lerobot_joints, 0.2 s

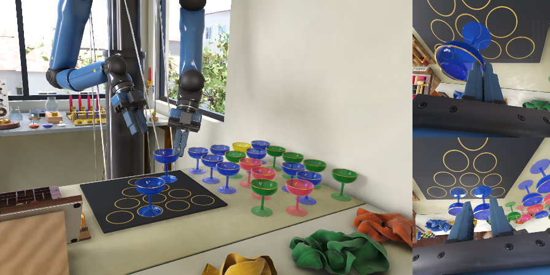R joints -20 -33 138 -3 -72 7, 341 -132 840, 53 14 -83, -23 97 2, 28. L joints -31 9 97 9 -82 4, 486 -72 796, 25 -34 -91, 49 85 -18, 6. Torso joints 638. Base. Camera 1281 -541 1070, -79 56 -24, 57 82 4
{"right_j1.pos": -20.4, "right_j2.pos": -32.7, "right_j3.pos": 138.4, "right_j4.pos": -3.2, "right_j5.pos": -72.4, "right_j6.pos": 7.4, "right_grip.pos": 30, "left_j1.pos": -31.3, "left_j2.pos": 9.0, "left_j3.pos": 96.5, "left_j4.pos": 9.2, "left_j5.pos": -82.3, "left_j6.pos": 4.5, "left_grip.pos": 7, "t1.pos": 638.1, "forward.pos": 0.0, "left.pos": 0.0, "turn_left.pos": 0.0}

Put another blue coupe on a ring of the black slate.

{"right_j1.pos": -24.4, "right_j2.pos": -34.2, "right_j3.pos": 139.5, "right_j4.pos": -5.5, "right_j5.pos": -72.5, "right_j6.pos": 10.1, "right_grip.pos": 30, "left_j1.pos": -33.2, "left_j2.pos": 10.9, "left_j3.pos": 91.9, "left_j4.pos": 10.7, "left_j5.pos": -79.7, "left_j6.pos": 1.7, "left_grip.pos": 0, "t1.pos": 638.1, "forward.pos": -0.1, "left.pos": -0.1, "turn_left.pos": 0.0}
